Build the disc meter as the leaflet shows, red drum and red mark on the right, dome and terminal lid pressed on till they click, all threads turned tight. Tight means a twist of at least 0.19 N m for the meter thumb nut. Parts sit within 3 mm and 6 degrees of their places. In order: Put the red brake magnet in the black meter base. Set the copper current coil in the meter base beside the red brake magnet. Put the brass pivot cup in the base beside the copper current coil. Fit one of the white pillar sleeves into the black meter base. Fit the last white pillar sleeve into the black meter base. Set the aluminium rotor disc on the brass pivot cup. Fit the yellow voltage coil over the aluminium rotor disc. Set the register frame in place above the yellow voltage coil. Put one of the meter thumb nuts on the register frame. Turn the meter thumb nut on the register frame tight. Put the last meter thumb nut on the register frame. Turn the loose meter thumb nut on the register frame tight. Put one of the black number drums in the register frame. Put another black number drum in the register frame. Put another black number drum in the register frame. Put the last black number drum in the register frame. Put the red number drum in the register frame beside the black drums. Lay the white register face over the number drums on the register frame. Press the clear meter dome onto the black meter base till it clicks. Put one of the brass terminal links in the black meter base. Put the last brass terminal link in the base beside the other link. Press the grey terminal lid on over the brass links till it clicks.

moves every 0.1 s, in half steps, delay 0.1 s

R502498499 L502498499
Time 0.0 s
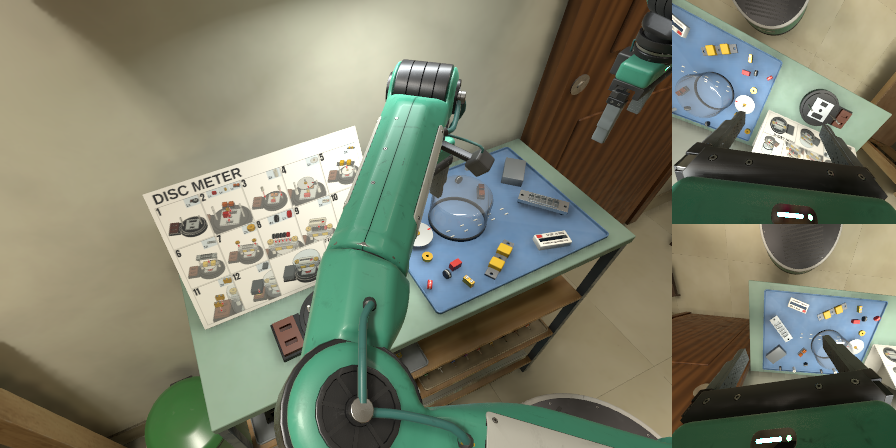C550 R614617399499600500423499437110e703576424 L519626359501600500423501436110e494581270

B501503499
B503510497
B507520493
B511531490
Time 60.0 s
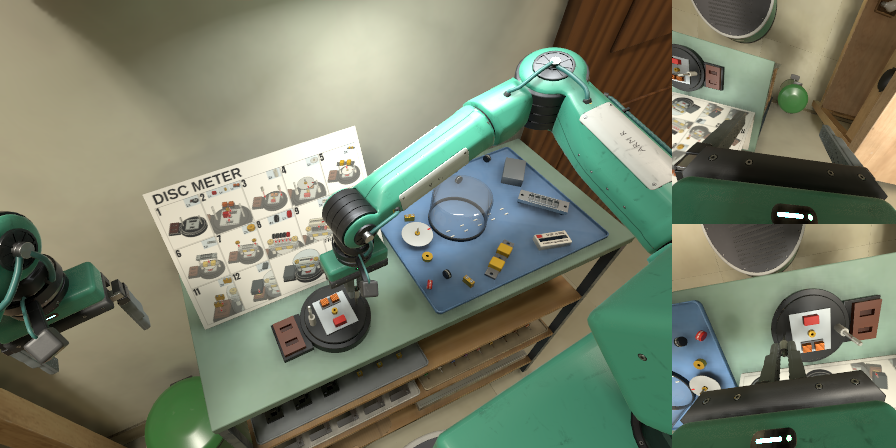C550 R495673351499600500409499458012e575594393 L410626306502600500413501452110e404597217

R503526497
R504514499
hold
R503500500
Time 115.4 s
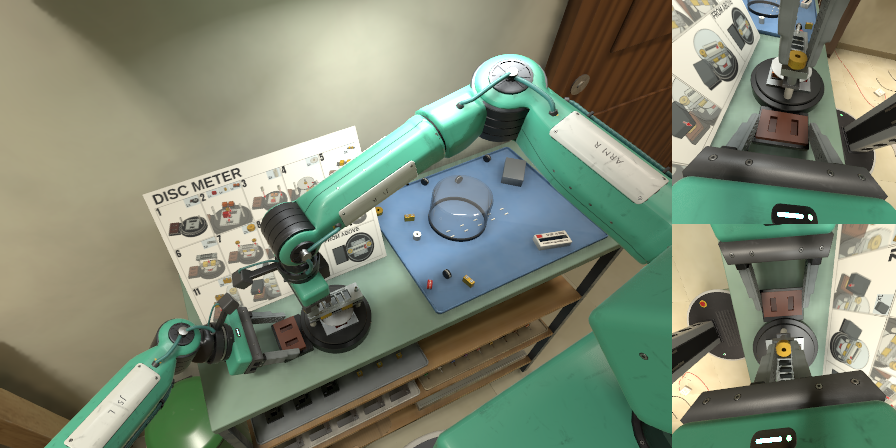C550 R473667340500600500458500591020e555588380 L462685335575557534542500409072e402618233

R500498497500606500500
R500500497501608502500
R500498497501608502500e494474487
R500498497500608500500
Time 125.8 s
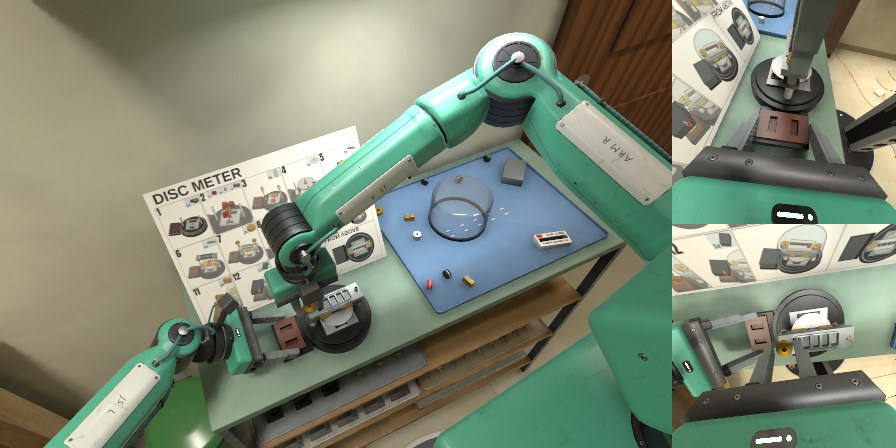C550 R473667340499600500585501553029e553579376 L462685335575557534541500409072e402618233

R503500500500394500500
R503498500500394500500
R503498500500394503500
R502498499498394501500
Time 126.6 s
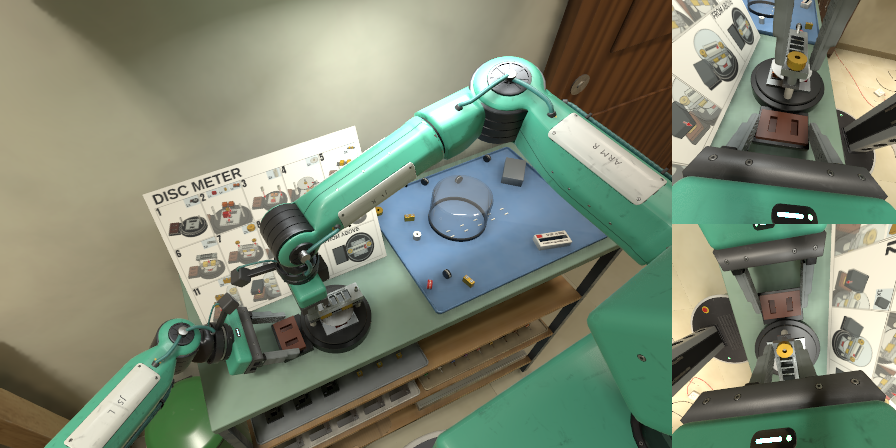C550 R473667340499600500446500584029e554589380 L462685335575557534542500409072e401619233

R504498499500396500500
R503498500498394501500
R504498499498394501500e500514503
R503498500500394500500
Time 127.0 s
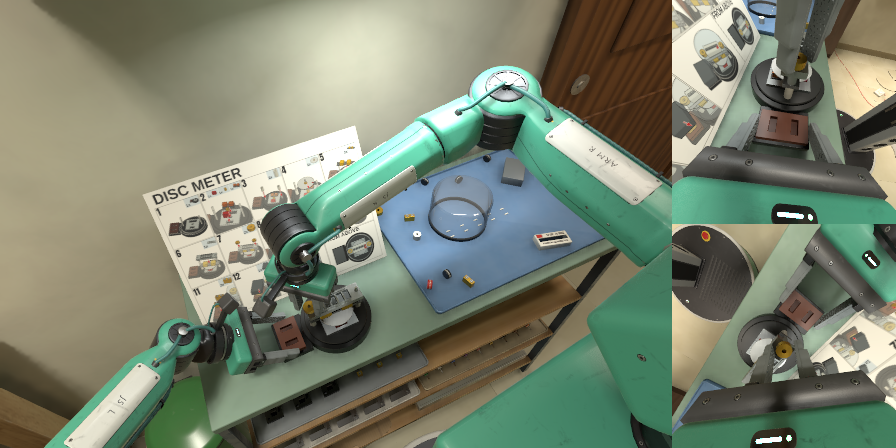C550 R473667340499600499403499523029e555594382 L462685335575557534542500409072e401619233

R502498499500394500500
R502498499500394500500
R503498500500394500500
R504498499501394502500
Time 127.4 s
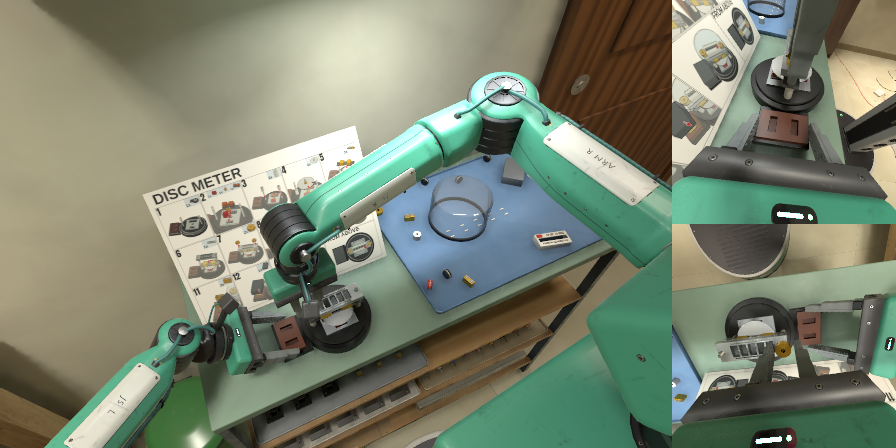C550 R473667340499600500415499447029e555596382 L462685335575557534542500409072e401619233

R503500500501394502500
R503500497500394500500
R502498499500402500500e496506498
R502498499500438500500
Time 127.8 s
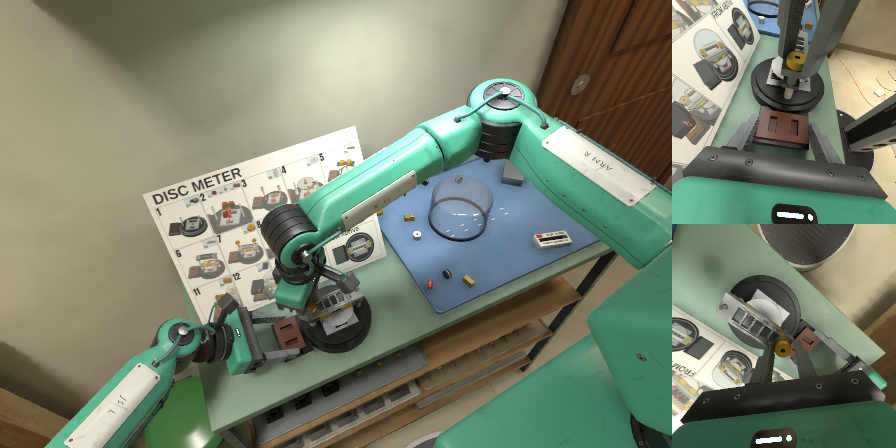C550 R473667340499600500477499403029e556599383 L462685335575557534542500409072e401619233

R503498500500478500500
hold
R503498500500500500471
hold
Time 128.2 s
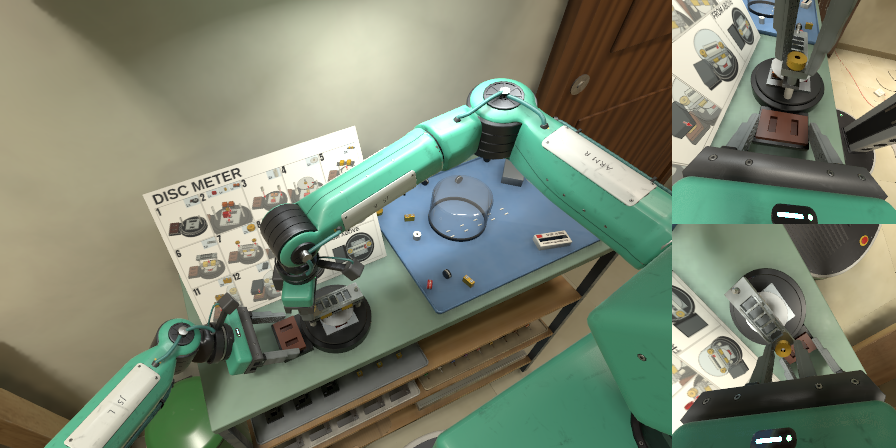C550 R473667340499600500496500400028e556599383 L462685335575557534542500409072e401619233

hold
hold
R503498497500508500500
R503498497500544500500
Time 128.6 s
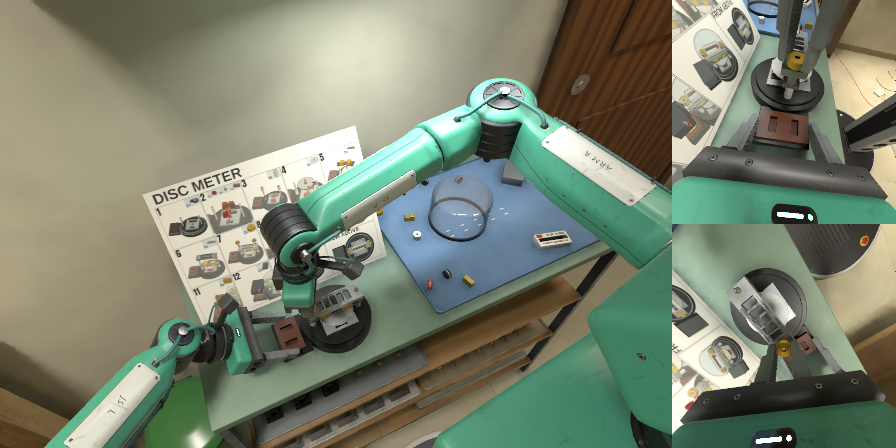C550 R473667340499600500495500400020e555599383 L462685335575557534542500409072e401619233

R503498497500582500500
R503498497500602500500
R502498496500606500500
R502498496500606500500
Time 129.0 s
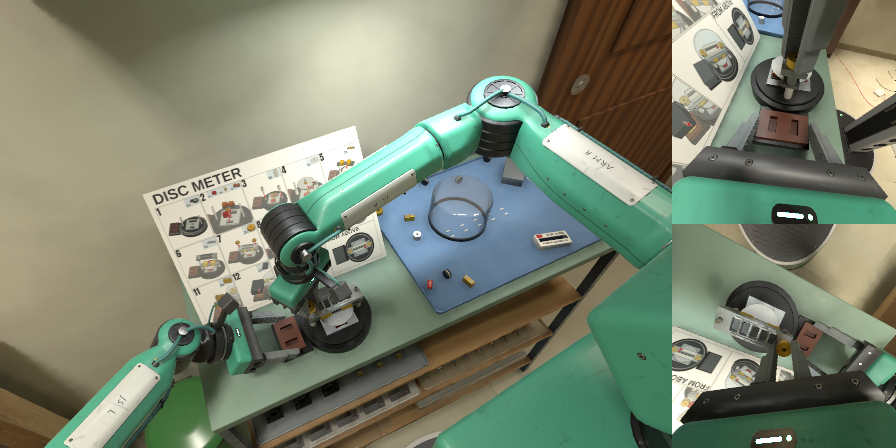C550 R473667340499600500440499420020e555598383 L462685335575557534542500409072e401619233

R502498496500608500500
R502498496500608500500e495484494
R502498496500606500500
R502498496500606500500
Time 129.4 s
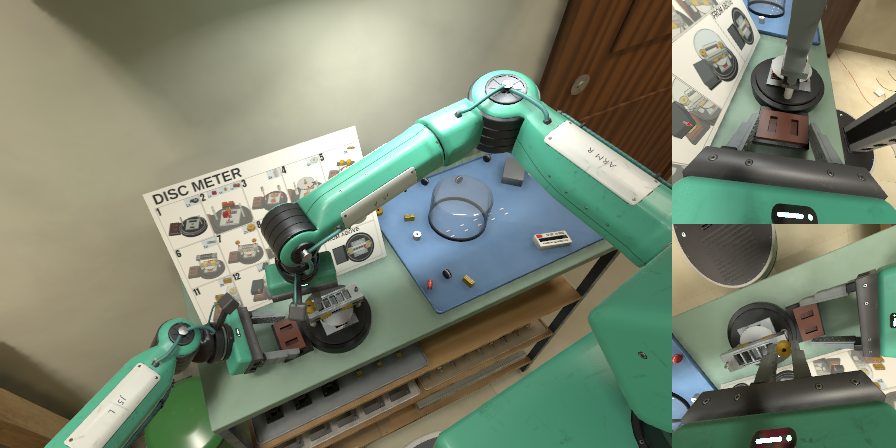C550 R473667341499600500401499486020e555596382 L462685335575557534542500409072e402618233

R502498496500606500500
R502498496500608500500
R502498496500608500500
R502498496500606500500e496480493
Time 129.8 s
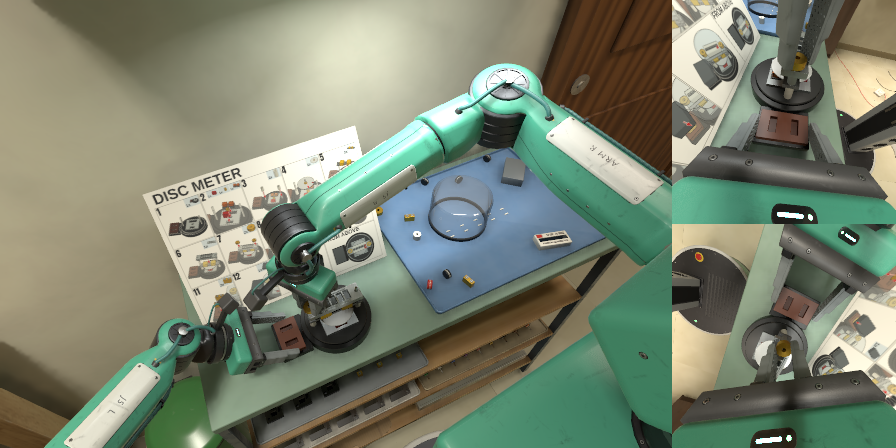C550 R473667340499600500420500560020e555593382 L462685335575557534542500409072e402618233

R502498496500606500500
R500498497500608500500
R500498497500606500500
R500498497500606500500
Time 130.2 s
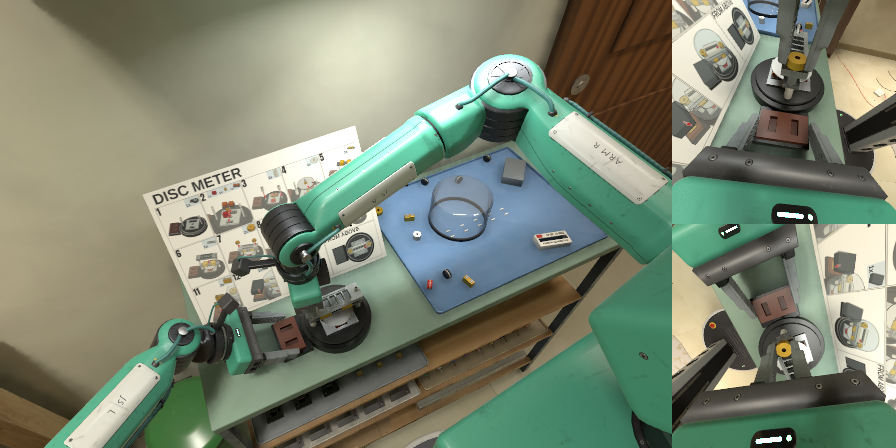C550 R473668340500600500485500599020e554588380 L462685335575557534542500409072e402618233

R500498497501606502500
R500498497501608502500e495474488
R500498497500608500500
R502498499500606500500
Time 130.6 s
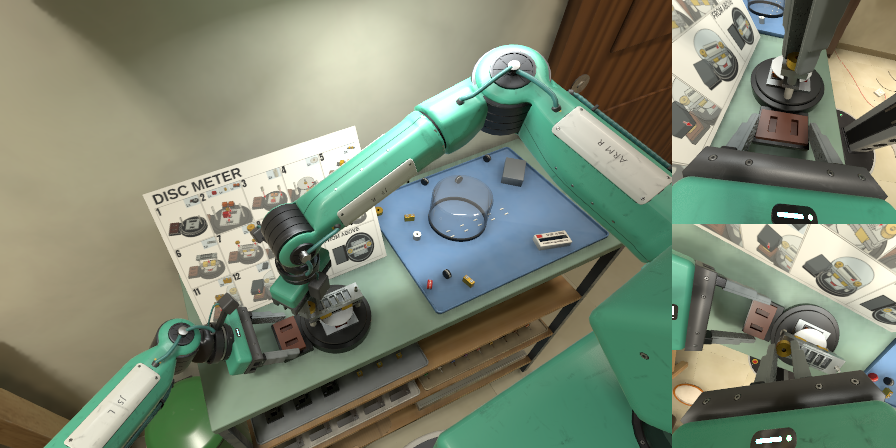C550 R473668340499600500559501581020e554584378 L462685335575557534542500409072e401618233

R502498499500606500500
R502498499500606500500
R502498499500606500500e491472481
R502498499500606500500
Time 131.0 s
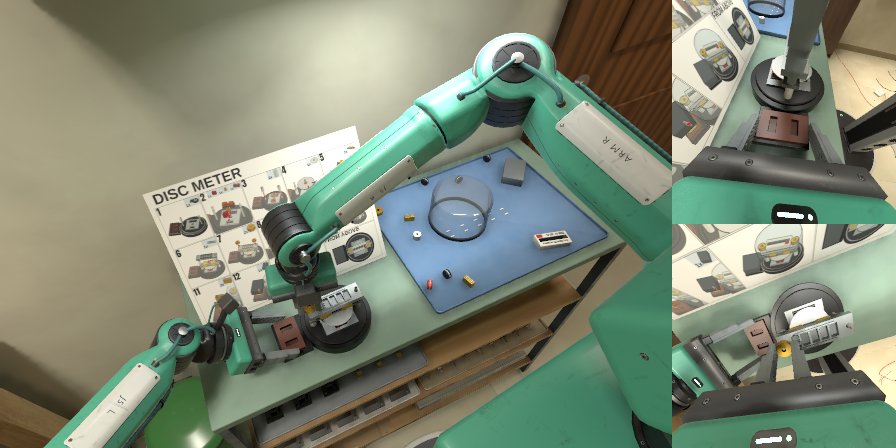C550 R473668340499600499599501515020e553579376 L462685335575557534542500409072e401618233

R502498499500606500500
R503498497502606499500
R504498499502600499500
R504498499500564500500
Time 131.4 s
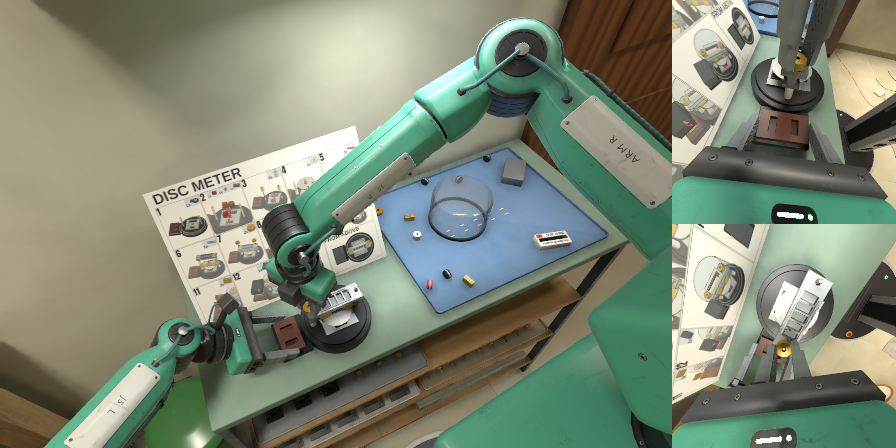C550 R473668340499600500582501442020e552572371 L462685335575557534541500409072e401618233

hold
hold
hold
R504498499500502500510
R504498499500502500508
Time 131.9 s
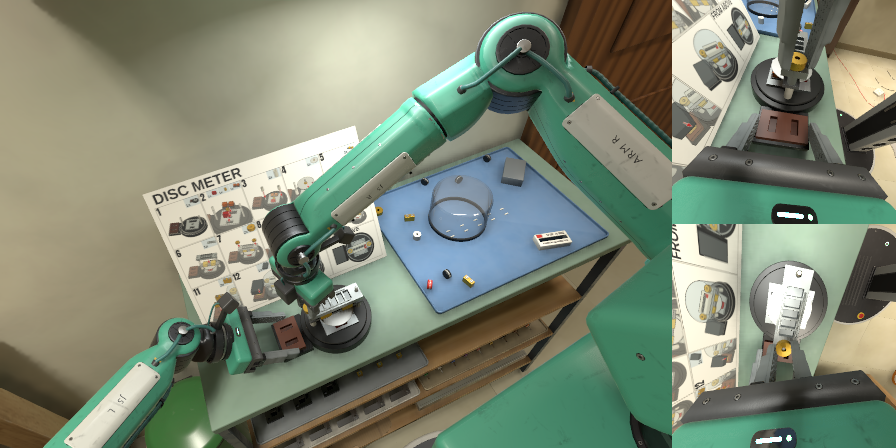C550 R473668340499600500570501428021e551569370 L462685335575557534541500409072e401619233

hold
hold
R503498500500478500500
R503498500500436500500
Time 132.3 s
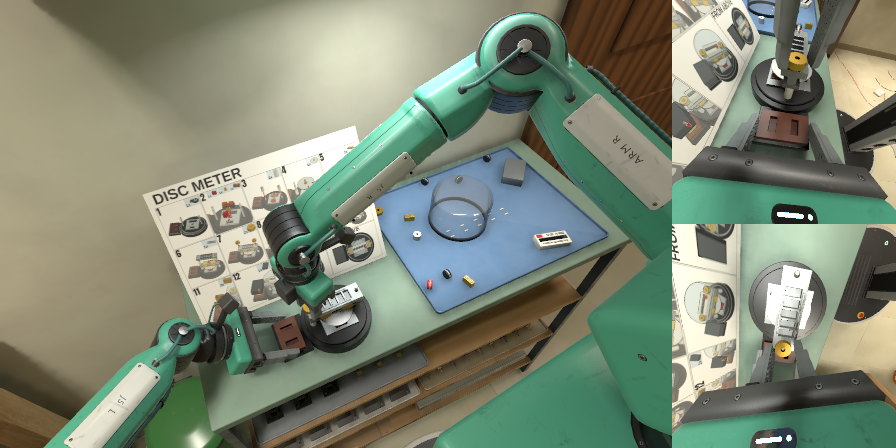C550 R473668340499600500569501428029e551569369 L462685335575557534541500409072e401619233

R503498500500406500500
R503498500500396500500
R502498499500418500500
R502498499500458500500
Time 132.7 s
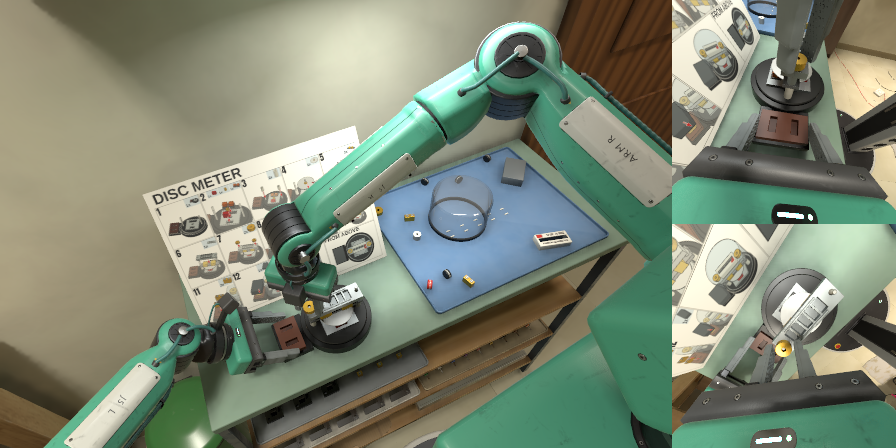C550 R473667340499600500598501479029e552575373 L462685335575557534541500409072e402619233

hold
hold
R503498500501500502471
hold
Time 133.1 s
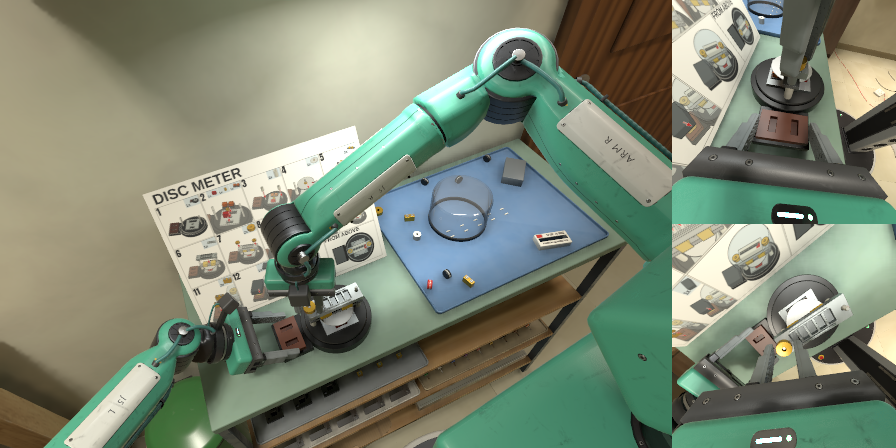C550 R473667340500600500600500497029e552576374 L462685335575557534541500409072e402619233

hold
hold
R502498499500524500500
R502498499500562500500
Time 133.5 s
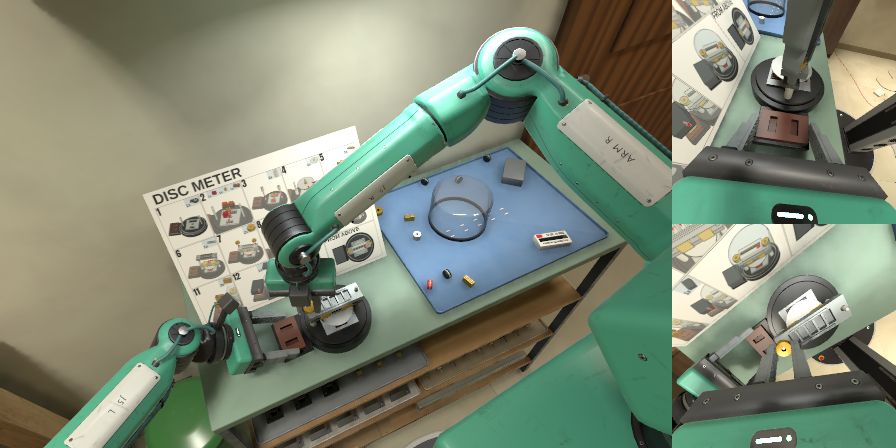C550 R473668340499600500600501498021e553576374 L462685335575557534542500409072e402619233

R503498500500568500500
R503498500500538500500
hold
hold
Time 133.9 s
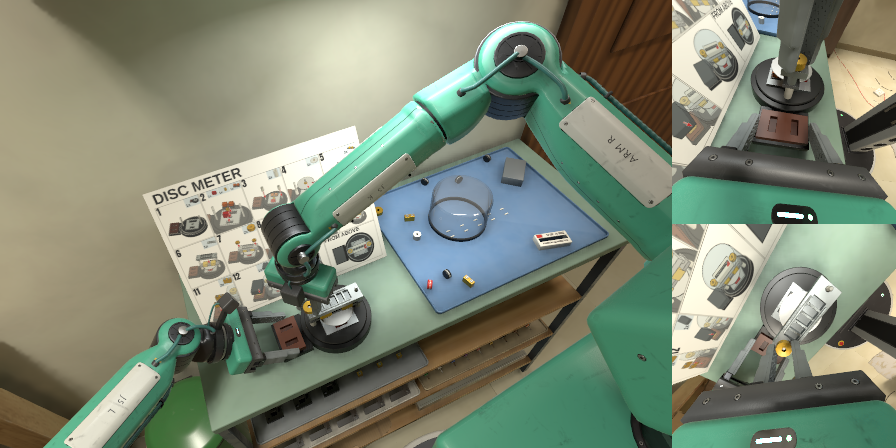C550 R473668340499600500593501463022e552573373 L462685335575557534541500409072e401619233

hold
hold
R504498499
hold
hold
R504498499500502500510
R504498499500502500506
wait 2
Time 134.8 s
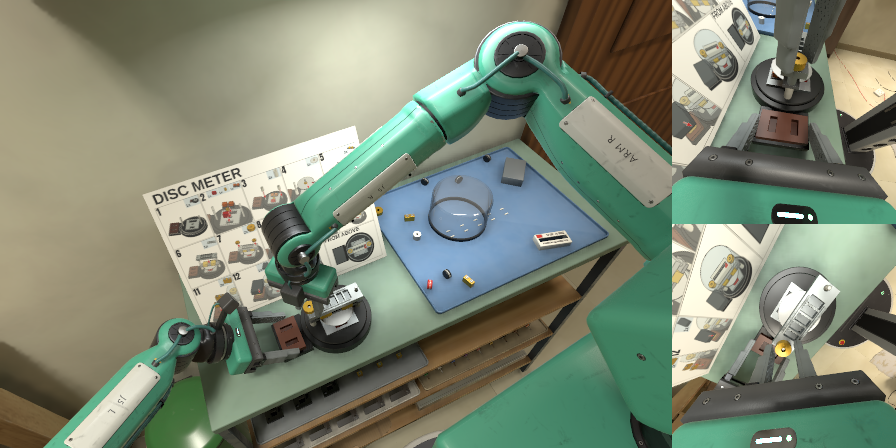C550 R473668340499600500592501462028e552573373 L462685335575557534541500409072e401619233

R503488500
R503470500
R516458510498502501507
R539458530498508501500
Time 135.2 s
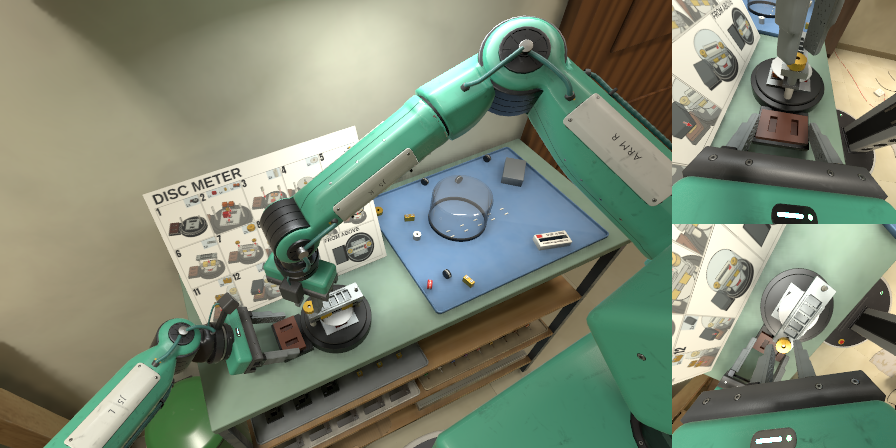C550 R473664340499600500592501462028e553572372 L462685335575557534541500409072e402619233

R560470551498514501500
R575490562496518501500
R579506564496518501500
R581512565498518501500
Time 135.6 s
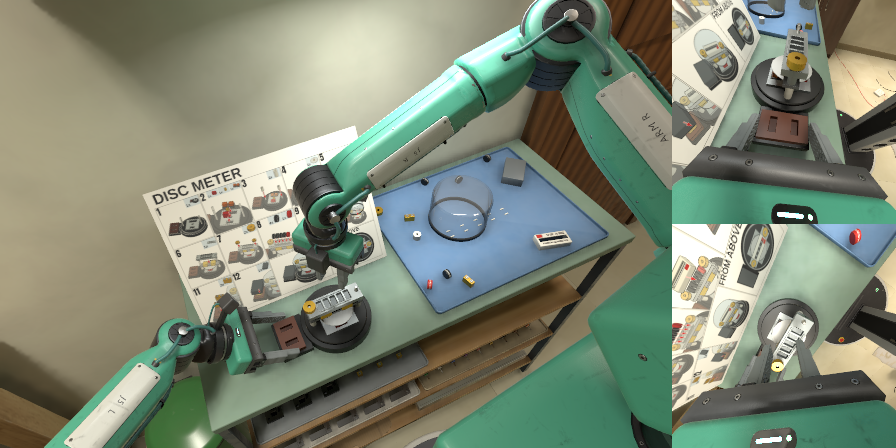C550 R486659352498600498588501452035e566567379 L462685335575557534542500409072e402619233

R579512566498520501500e580496531
R581510565496520501500e580500528
R581510565496518501500
R581510565498518501500
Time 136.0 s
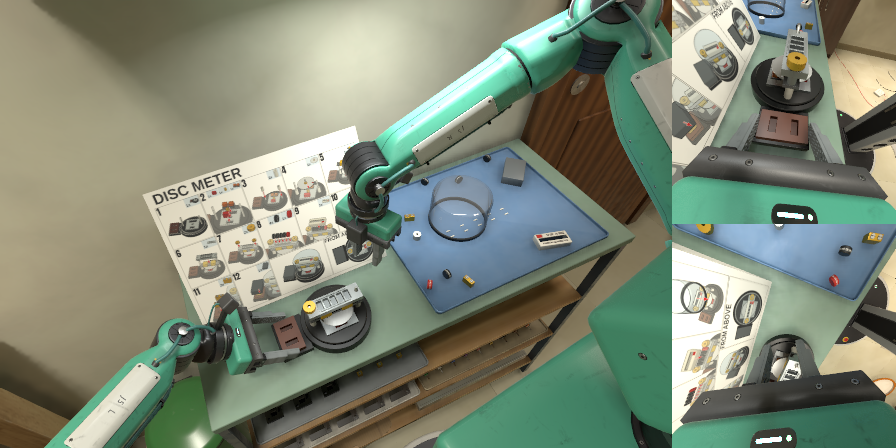C550 R503662366496600496580501440035e585566386 L462685335575557534542500409072e402619233

R579512566498520501500
R579510566497520503500
R579512566497518503500
R576512569498518501500
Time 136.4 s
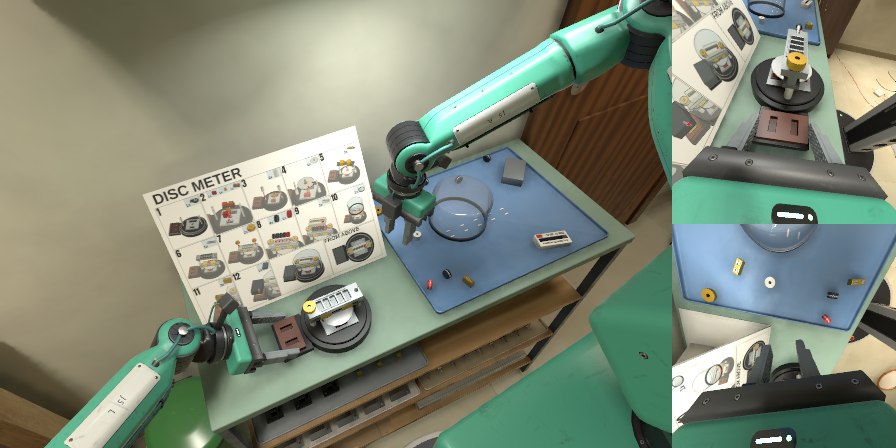C550 R519665381493600494570501429035e604568391 L462685335575557534542500409072e402619233

R560516575498522501500
R534522585498526504500e544542514
R497530585498526504500e507556520
R459532578497524503500e465552520
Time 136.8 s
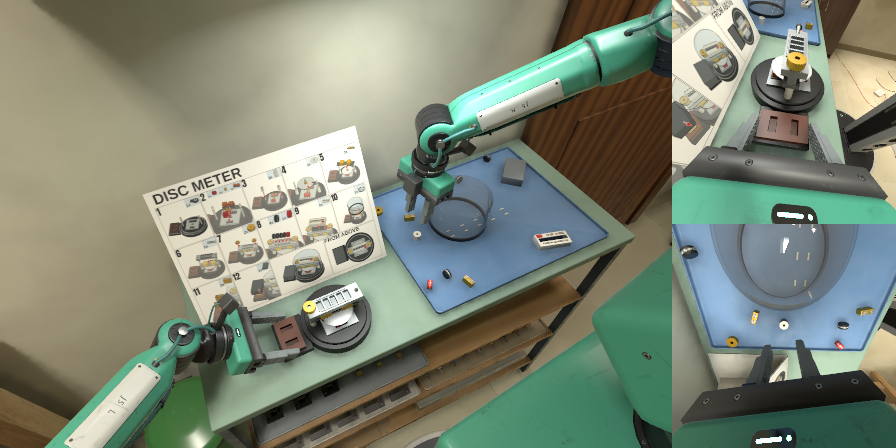C550 R529669398490599494557501418035e619574393 L462685335575557534542500409072e402619233

R433532566498520501500
R424528558500518503500
R432524546501516504500
R448516535501512504500
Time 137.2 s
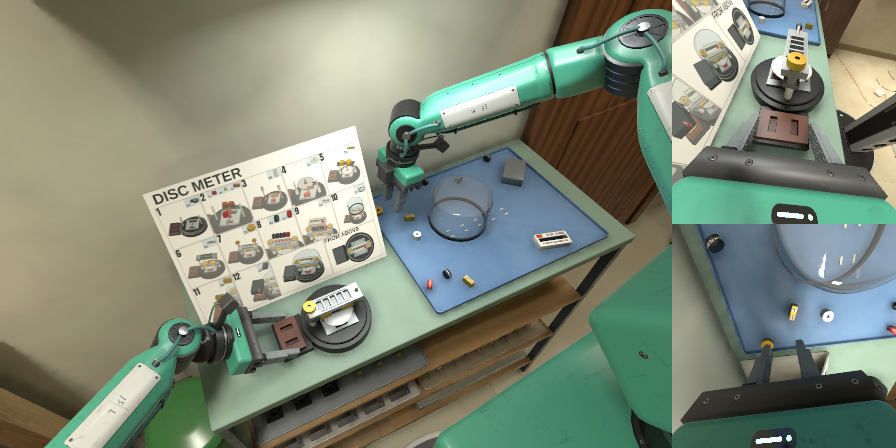C550 R516676412488599494545500410035e608584397 L462685335575557534542500409072e402619233

R469510519501506502500
R488502508
hold
hold
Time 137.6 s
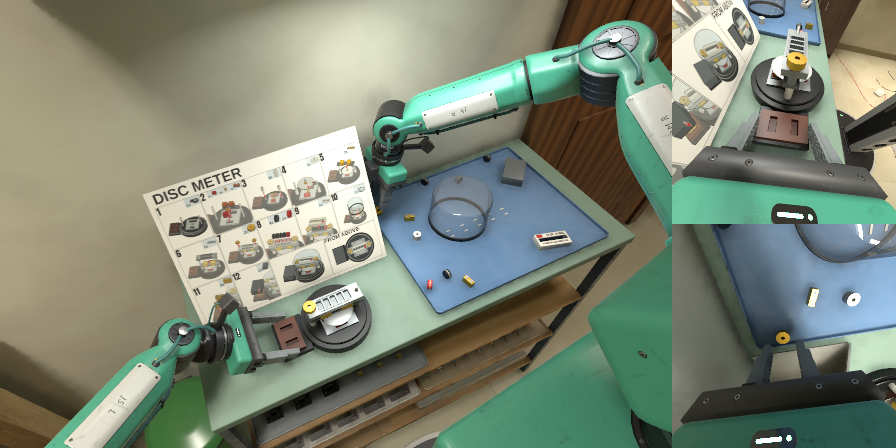C550 R510678416487599495541500409035e601587397 L462685335575557534542500409072e402619233

R502498499
hold
hold
R502498499
hold
R502498499
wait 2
R502506499
R503512500
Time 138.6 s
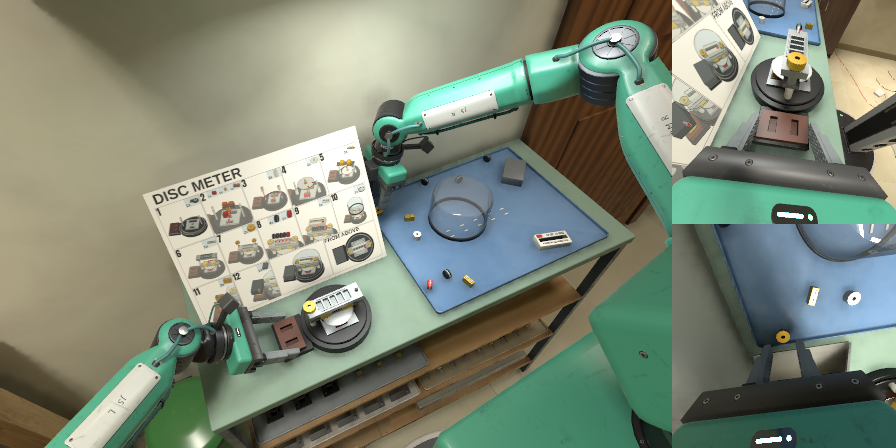C550 R510678416487599495541501409035e601587397 L462685335575557534542500409072e402619233

R503514500
R503512500
R504516499
R504520499
